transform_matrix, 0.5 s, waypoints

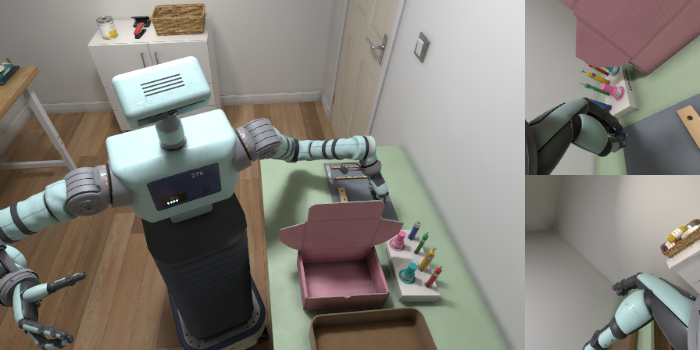R 413 -244 1268, 29 95 10, 96 -29 -2, 81, tips 13 -10 103, 18 89 104, 3 90 105. L 214 593 913, -6 23 -97, -99 -13 3, 6, tips 13 -28 105, 20 -47 105, 6 -47 106. Base. Camera 751 -40 1804, -65 26 -72, 39 92 -2
right matrix: -0.008 0.956 0.294 0.413 -0.100 -0.293 0.951 -0.244 0.995 -0.022 0.098 1.268; gripper: 0.081; thumb: 0.013 -0.010 0.103; index: 0.018 0.089 0.104; middle: 0.003 0.090 0.105
left matrix: 0.116 -0.992 -0.057 0.214 -0.965 -0.126 0.230 0.593 -0.235 0.029 -0.971 0.913; gripper: 0.006; thumb: 0.013 -0.028 0.105; index: 0.020 -0.047 0.105; middle: 0.006 -0.047 0.106
base: 0.000 0.000 0.000

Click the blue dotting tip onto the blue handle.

right matrix: -0.004 0.957 0.290 0.413 -0.099 -0.289 0.952 -0.244 0.995 -0.024 0.096 1.269
left matrix: 0.315 -0.942 -0.116 0.305 -0.922 -0.333 0.197 0.630 -0.224 0.045 -0.974 0.963; gripper: 0.000; thumb: 0.013 -0.043 0.100; index: 0.018 -0.040 0.102; middle: 0.005 -0.039 0.102
